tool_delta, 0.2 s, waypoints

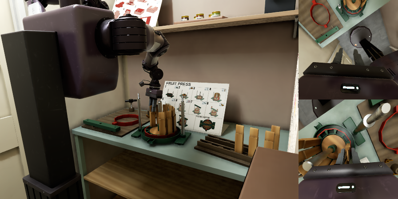R -2 348 1194, -17 98 -11, -54 1 84, 20. L -221 15 1068, 0 100 0, 31 0 -95, 34. Base. Camera 495, -1 23 97, 100 5 0

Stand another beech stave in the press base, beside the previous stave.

R500500500 L500500500500500500500 B500500500
